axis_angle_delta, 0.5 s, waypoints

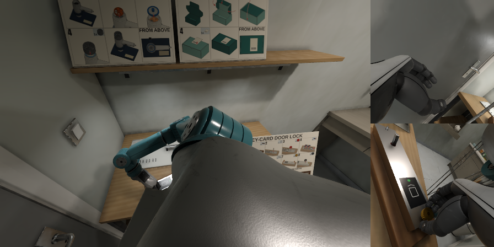R 267 -294 911, 0 0 -100, -95 31 0, 28, tips 15 25 125, 24 68 125, 6 68 125. L 117 267 950, 34 -92 -18, -94 -35 -1, 38, tips 15 -20 124, 21 -74 125, 4 -74 125. Base. Head -76 40. Camera 44 -82 1556, 19 -74 -65, -97 -25 0

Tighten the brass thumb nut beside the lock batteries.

right position: 0.0 -0.1 0.1; rotation: 0.00 0.00 -1.00 33.3; gripper: 0.4; thumb: 0.1 1.6 -0.4; index: -0.1 -0.8 -0.1; middle: 0.0 -0.9 -0.2
left position: 0.0 0.0 0.0; gripper: 3.9; thumb: 0.0 0.1 0.0; index: 0.0 0.0 0.0; middle: 0.0 0.0 0.0
base: 0.0 0.1 0.0
